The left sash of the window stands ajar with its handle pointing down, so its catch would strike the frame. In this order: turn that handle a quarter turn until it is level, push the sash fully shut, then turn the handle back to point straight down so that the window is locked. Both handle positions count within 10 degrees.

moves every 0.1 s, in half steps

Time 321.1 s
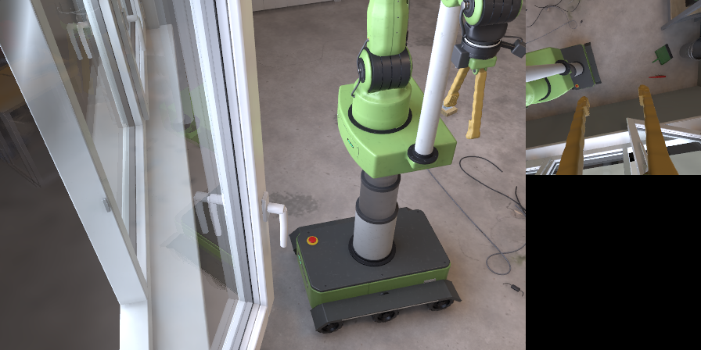C545 R588680465500600500516500401096e577601605

R502500502
R500512500505498493500
R496530497514496484497
R483554490523488471500
R470574486529480460500
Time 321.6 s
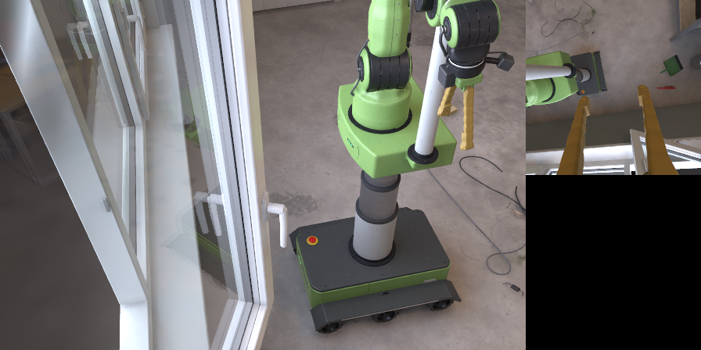C545 R586688464515598512522508403093e579600598

R453584482527468460496
R440590475520456469500
R435588476511446489495
R434578472501440508500
R436558468495434523495
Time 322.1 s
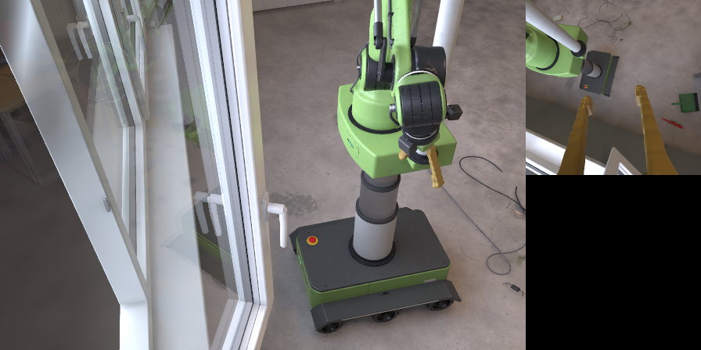C545 R569710457518593532562514423083e577601569

R437538462494430529500
R434524458497426527494
R432516458504426520500
R427512461511428511493
R421514463519428504500
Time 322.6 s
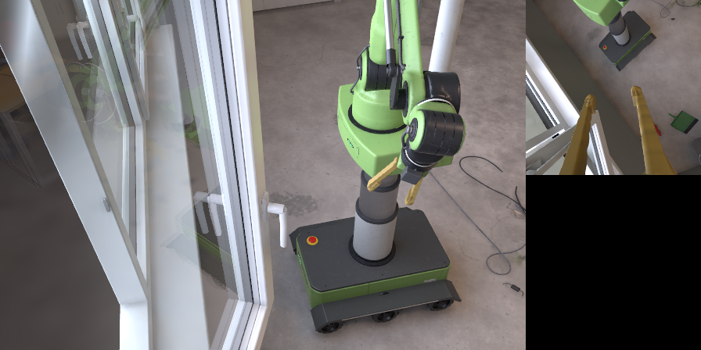C545 R550716448484592535594525476069e577604556

R417518466526430499494
R417520468530432496500
R419518466530432498500
R421514465529432502500
R427510461527430507500
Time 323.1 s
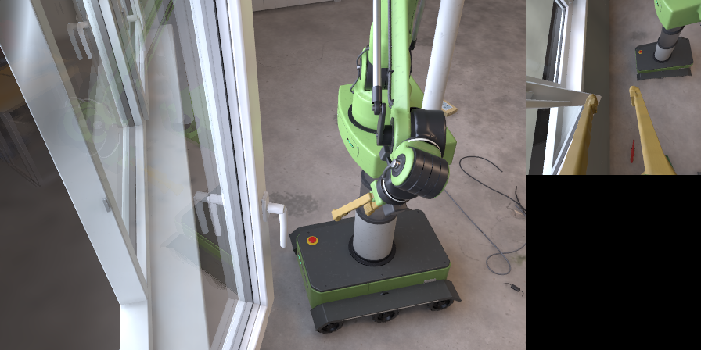C545 R529721439463583542590520539064e574609539

R432506458526428511500
R443500461522432513500
R455498465520440514500
R466496472516452512500
R475496481511464509500
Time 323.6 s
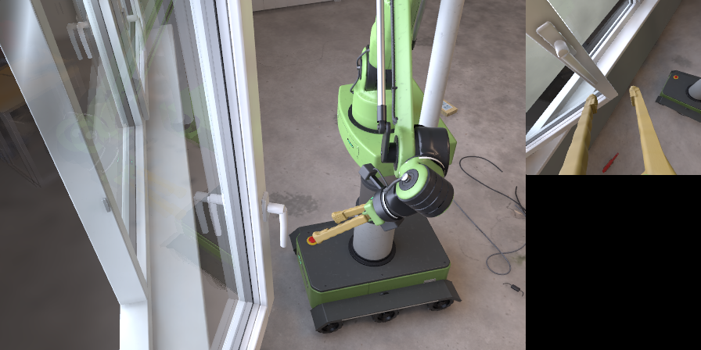C545 R515722431438572531556514581064e574612534

R484496488507478505500
hold
hold
hold
hold
hold
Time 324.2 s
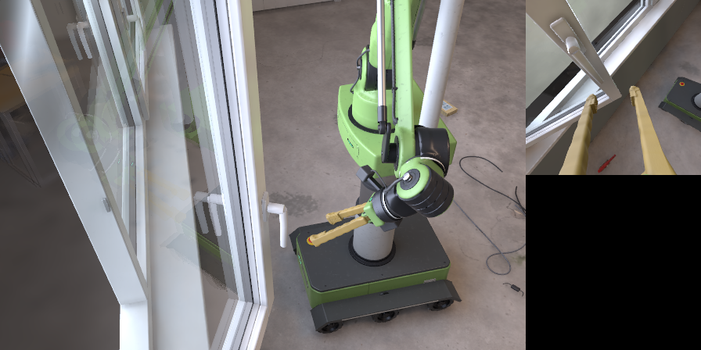C545 R514722430435571528551513585064e574612534

hold
R506498501
hold
hold
hold
R491500495506488503500
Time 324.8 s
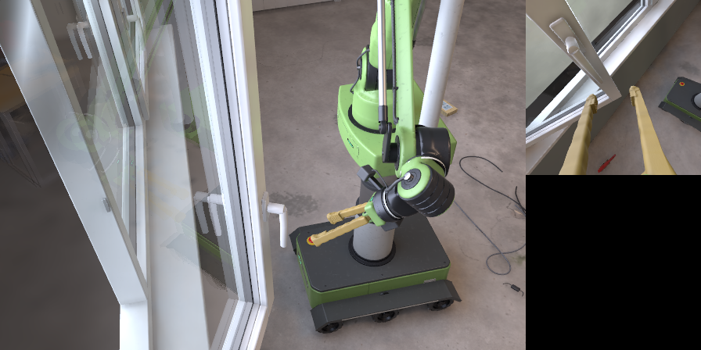C545 R514722430435571528551513585064e574612534

R479502491513476504500
R463506491519466508500
R449508494524462511500
R440506501523472519500
R437500510515486526489
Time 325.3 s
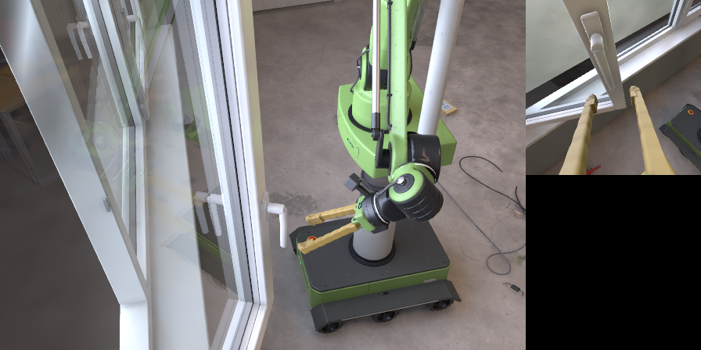C545 R503724428423560521527501596064e573613532

R443498513510494529500
R453496514507498525460
R467496508504500520460
R478496505502500514460
R491496505501500508460
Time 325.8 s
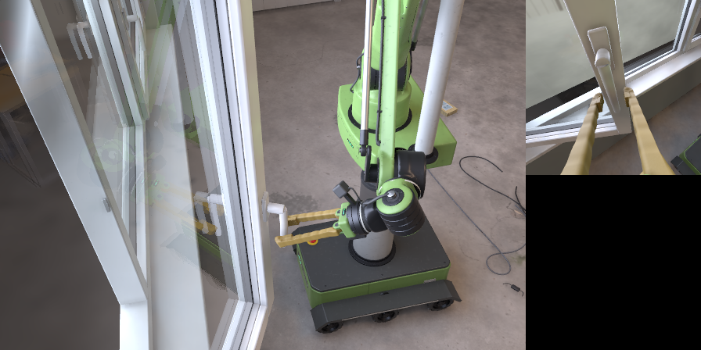C545 R491723431412543522524500597036e571616527

R500498502500500502464
hold
hold
hold
R501498494488500503500
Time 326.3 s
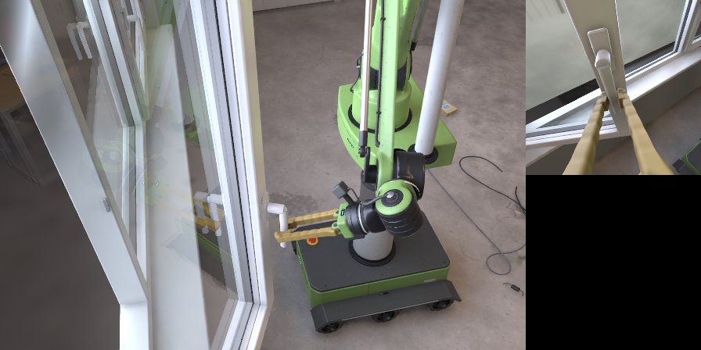C545 R490723431412542522524500597014e570616527

R500498484475500507500
R496494468459500511500
R492490455443500513500
R492484453437498514500
R492478453437498516500
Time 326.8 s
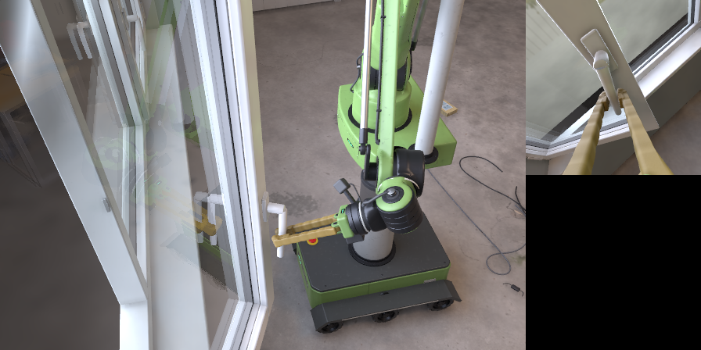C545 R489722425409540508524537590014e571615528

R494472454437498516500
R495468456437498516500
R495464460438498518500
R496460464438498518500
R498456468440498518500
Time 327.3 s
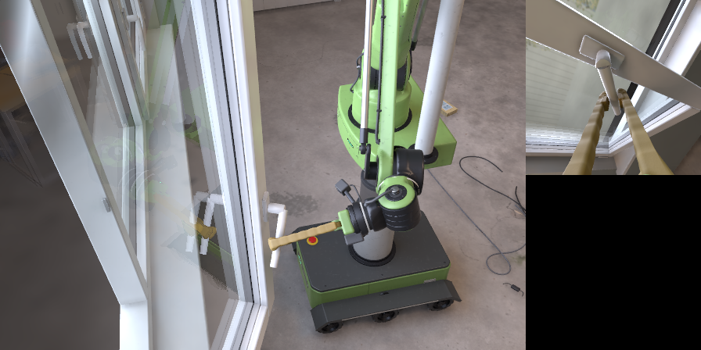C545 R487716416404526490516580558014e571615528

R499454472440498518500
R499452476442498517500
R500454482443498515500
R500458486451498514500
R501462488459498511500
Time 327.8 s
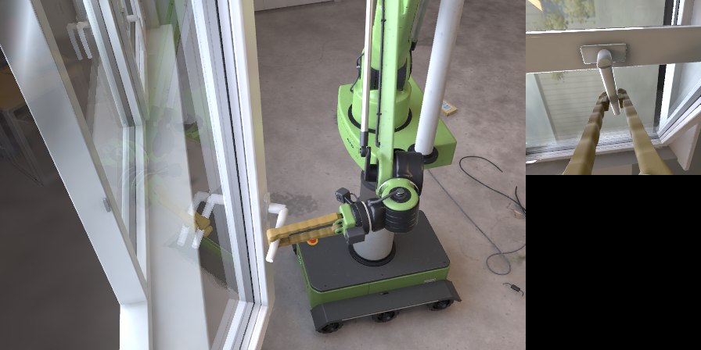C545 R486707413402506482504599513014e571616527

R501468490469498510500
R501474490479498507500
R501478490489498505500
hold
R501478492
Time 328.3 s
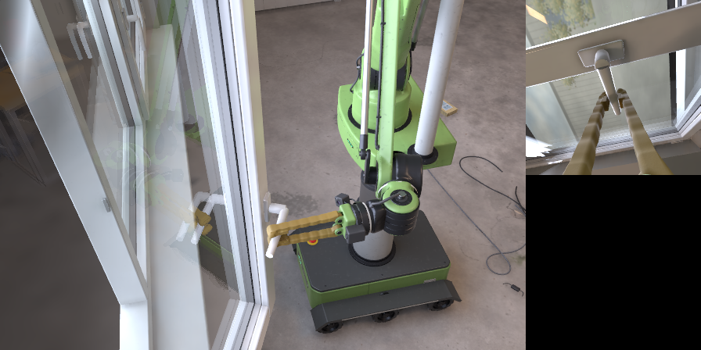C545 R486705413402501482501600498013e571616526

hold
R499480494
R488482498497498504500
R472484503499496504500
R449488512500494502500
R430492519502492502500
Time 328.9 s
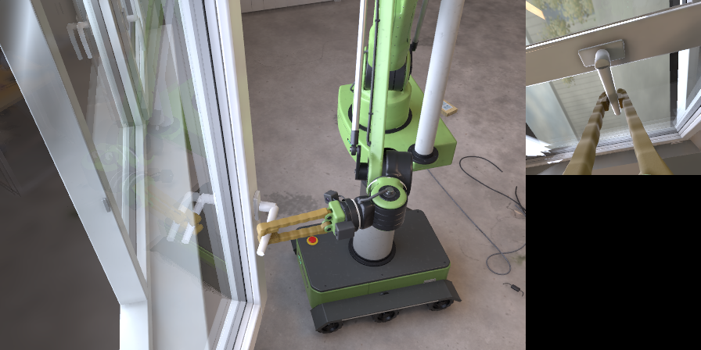C545 R479705414402500478501600499013e569615527

R410494523502492502500
R398496523500492502500
R391496518500492500500
R391496514500490500500
R392496507500490500500
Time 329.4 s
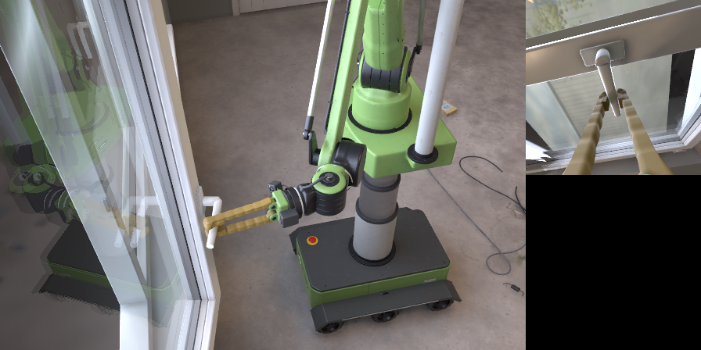C545 R451705420405500467500600500013e558614533

R394496503500492500500
R397496499500492500500
R403496494500492500500
R420496492500494500500
R440496489498496500500
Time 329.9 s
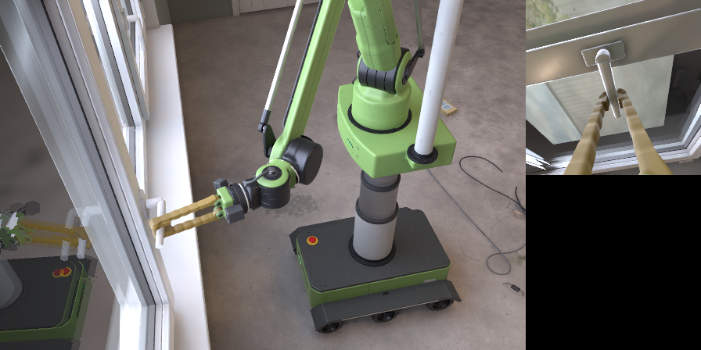C545 R425705420408500460500600500013e547616534

R465496490498496500500
R479496491500496500500
R487496490
R489496489500498500500
R487496490500498500500
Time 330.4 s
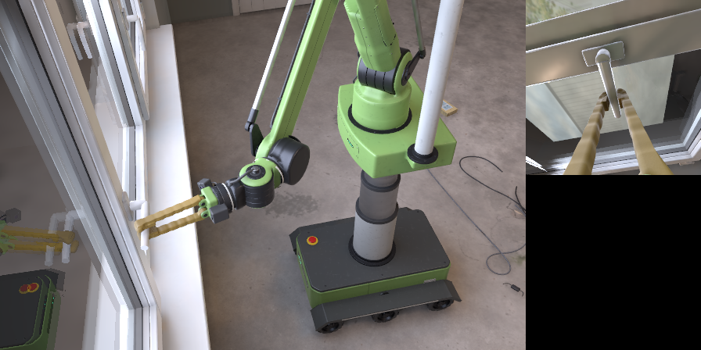C545 R418705420410500457500600500012e543618534

R487496490500496500500
R493496491
hold
hold
R501496492
R497496490
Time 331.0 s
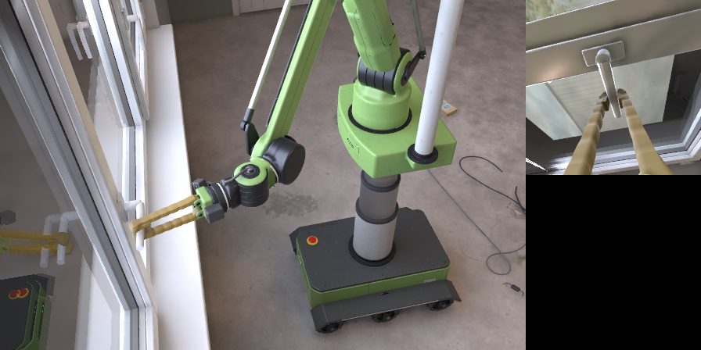C545 R416705419410500455500600501012e541618534

R493496489
R502498500
hold
hold
hold
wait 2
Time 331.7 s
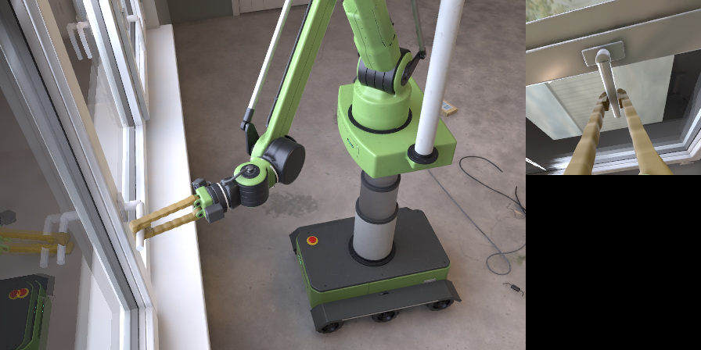C545 R416705419411500455500600501012e541618534

R500506500512500502500
R496514502525500505500
R491526505543500509500
R487536510558500511500
R486540516564502510500
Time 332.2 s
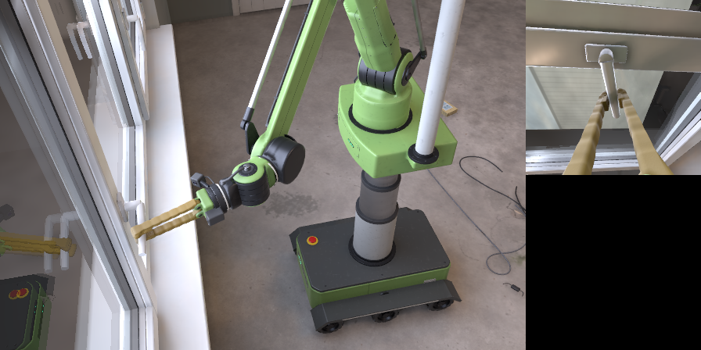C545 R416710420411507456493595530013e541618534

R484538520566502510500
R483536526566502510500
R484532532566502512500
R481528539566504512500
R479524545564504512500
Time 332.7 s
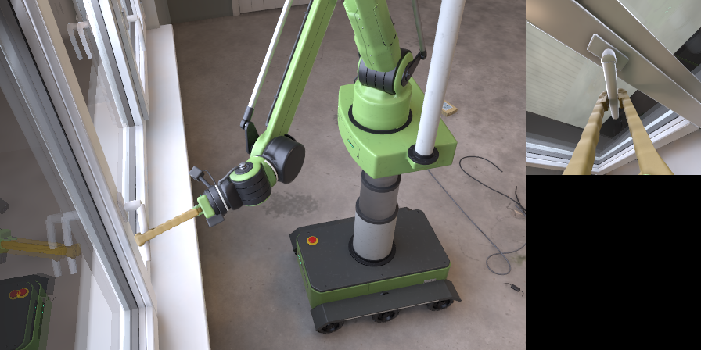C545 R415718425409520463485565575015e542618535

R480518549566504512500
R484514550564504512500
R488508546556504509500
R489502542545504508500
R493496537537502505500
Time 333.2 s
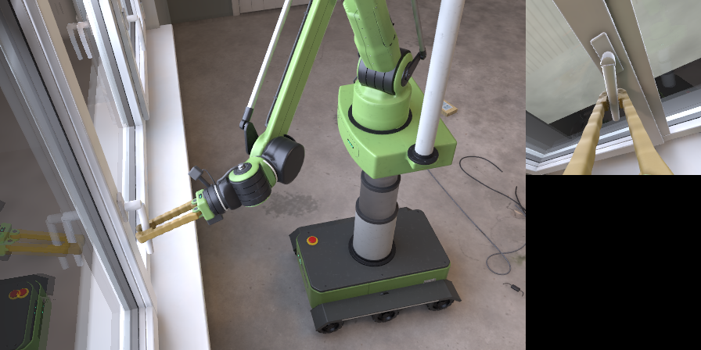C545 R413722432407527475482524595014e542618535

R492494533531502506500
R494492531527502505500
R495490527523502503500
R497488525517502504500
R497488521512502502500
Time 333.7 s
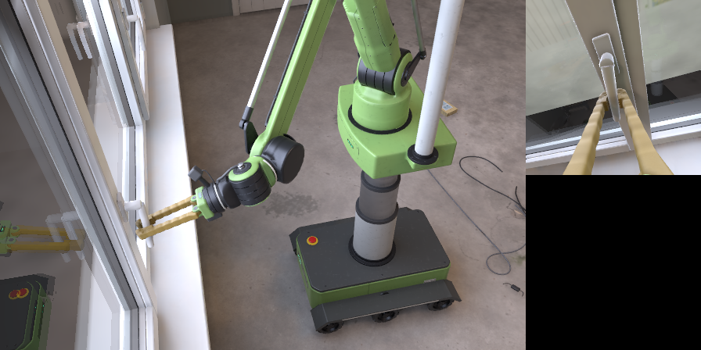C545 R413722435406528480481508598013e542617535

hold
hold
hold
R503492506502500500540
R504496501500500500540
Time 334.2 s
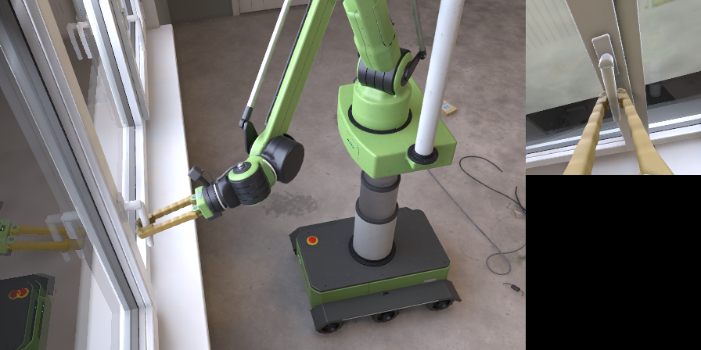C545 R413722436406528481482507598017e542617535

R508498501500500500540
R512500497502500500540
R518496502502500500540
R527490505500500500540
R547484506500500500540
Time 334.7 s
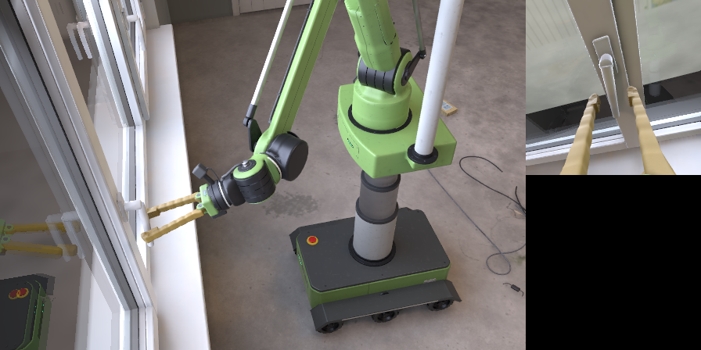C545 R416721437406528481482507598059e543617536

R570478511500500500540
R589474517500500500533
R593472519
R581474516
R562480512
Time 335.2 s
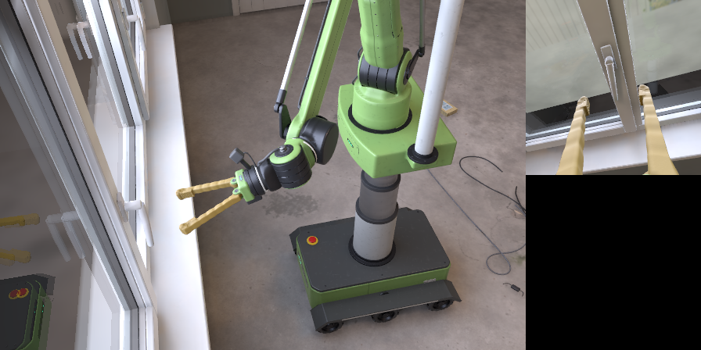C545 R437715441406528481482507598096e555610544

R535490506
R515494504
hold
hold
hold
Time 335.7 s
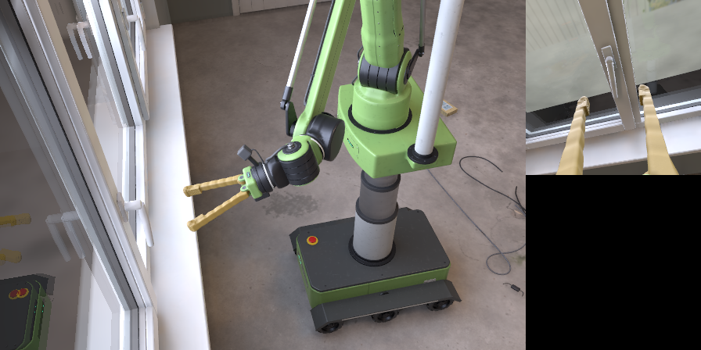C545 R440714441406528481482507598096e557609546

hold
hold
R502498500
hold
hold
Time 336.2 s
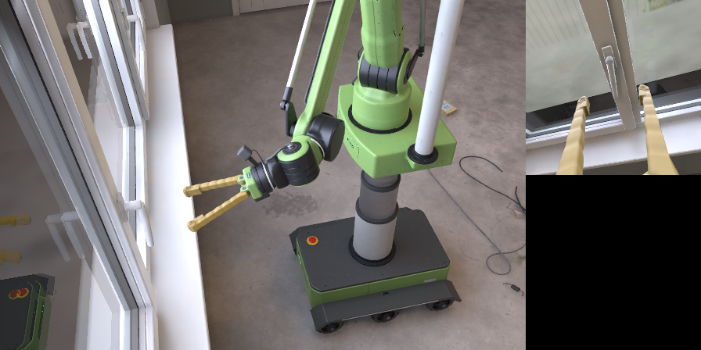C545 R440714441406528481482507598096e557609546

R502498502
hold
hold
hold
hold
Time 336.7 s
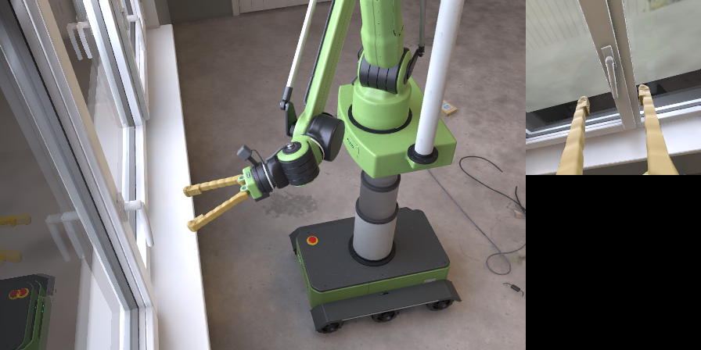C545 R440714441406528481482507598096e557609546

done
